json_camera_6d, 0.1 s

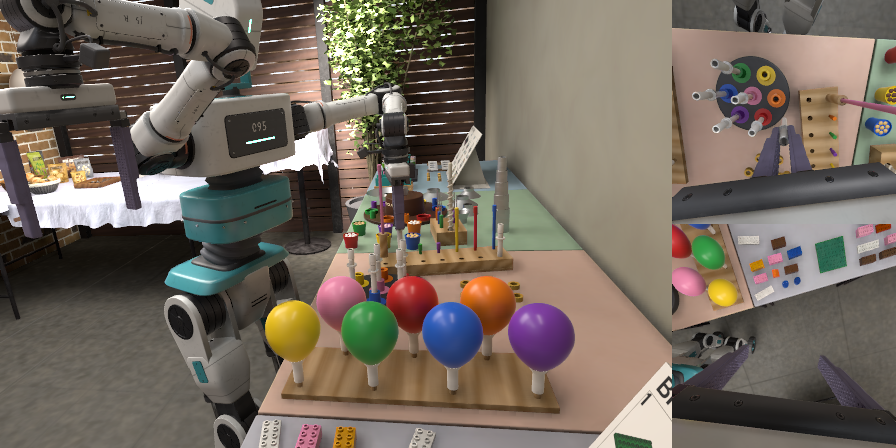R -339 -15 633, 8 96 29, -56 28 -78, 128. L 169 -3 1244, 9 95 29, -1 -29 96, 15. Base. Camera 550, -8 -95 -29
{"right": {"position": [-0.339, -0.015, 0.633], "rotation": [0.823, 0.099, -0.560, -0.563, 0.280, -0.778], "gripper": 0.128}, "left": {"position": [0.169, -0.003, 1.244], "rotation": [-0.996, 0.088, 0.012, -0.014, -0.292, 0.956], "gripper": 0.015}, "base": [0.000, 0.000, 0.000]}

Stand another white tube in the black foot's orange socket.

{"right": {"position": [-0.339, -0.015, 0.633], "rotation": [0.823, 0.098, -0.560, -0.563, 0.280, -0.778], "gripper": 0.128}, "left": {"position": [0.131, 0.005, 1.234], "rotation": [-0.997, 0.083, 0.002, -0.022, -0.289, 0.957], "gripper": 0.000}, "base": [0.000, 0.000, 0.000]}
